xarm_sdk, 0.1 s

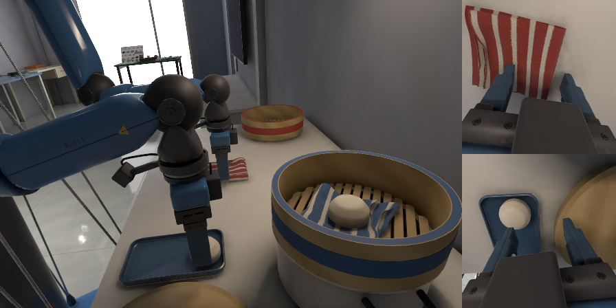R 436 -180 86, 0 0 -100, 21 -98 0, 68. L 467 155 36, -1 6 -100, 4 -100 -6, 68. Base. Camera 512 -518 390, -3 91 -42, 100 -1 -9
right.set_servo_cartesian([435.7, -180.2, 85.9, 179.8, -0.1, 12.2])
right.set_gripper_position(611)
left.set_servo_cartesian([466.6, 154.8, 36.1, -176.5, 0.1, 2.5])
left.set_gripper_position(615)
base.move(0.0, 0.0, 0.0)

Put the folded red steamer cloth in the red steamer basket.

right.set_servo_cartesian([435.7, -180.2, 85.8, 179.8, -0.1, 12.2])
left.set_servo_cartesian([466.8, 155.7, 16.8, -175.9, -0.1, 2.2])
base.move(0.1, -0.1, 0.0)
